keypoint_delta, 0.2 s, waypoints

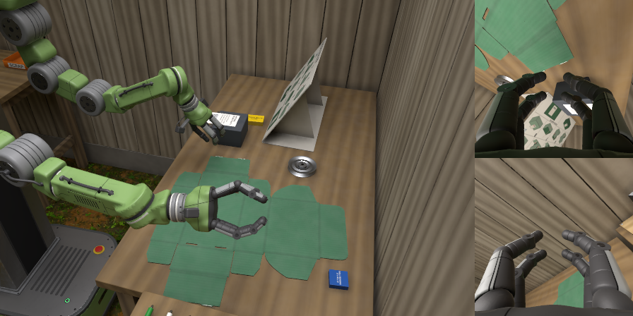R 47 571 563, 99 -6 -10, -2 76 -65, 29, tips 18 -24 147, 18 21 147, -18 21 147, -18 -21 147. L -76 756 1088, 44 88 16, -68 20 70, 26, tips 18 22 147, 18 -20 147, -18 -20 147, -18 20 147. Base. Camera 1640, 0 61 79, 100 0 0

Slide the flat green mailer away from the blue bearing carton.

R501511498503539516501517523t500506500i500494500m500494500r500506500 L510501493516495489496500495t500494500i500505500m500505500r500495500 B500500500
